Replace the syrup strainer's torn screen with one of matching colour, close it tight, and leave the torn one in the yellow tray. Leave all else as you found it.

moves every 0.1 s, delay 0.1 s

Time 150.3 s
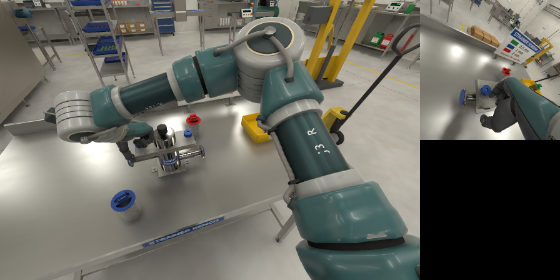C544 R447593340500600500526500596027t515519624i514578626m506543574r490540566l479540560e521525322

R479500506
R481500516i501500500
R491501521i501504501
R503501521i500506501
R514501514i499507501
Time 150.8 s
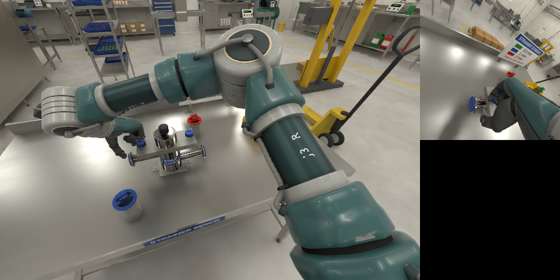C544 R440593345500600500526500596022t515519624i516569624m506543574r490540566l479540560e515527321

R520500507i499508501
R518500505i498507501
R513501507i498503500
R505500507i499499500
R501501505i500497500
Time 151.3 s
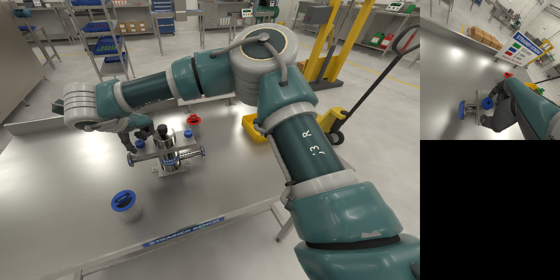C544 R446593349500600500526500597027t515519624i515578626m506543574r490540566l479540560e520527322

R499501502
hold
R500499499
hold
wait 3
R499500499500487500500t500502500i500497500
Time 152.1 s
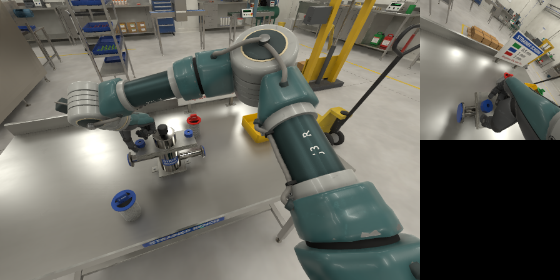C544 R446593351500600500526500596026t515519624i515576626m506543574r490540566l479540560e521528322

R499500499500473500500t501511498i501488498m500500498r500501498l500500499
R501500499500460500500t500503500i500496500m500501500r500501500l500499500e536499505
R500500498500453500500t501513498i501487497m500500498r500500499l500500499
R500499499501454500500t499496501i499504501m500500501r500500501l500500501
R499500499500461501500
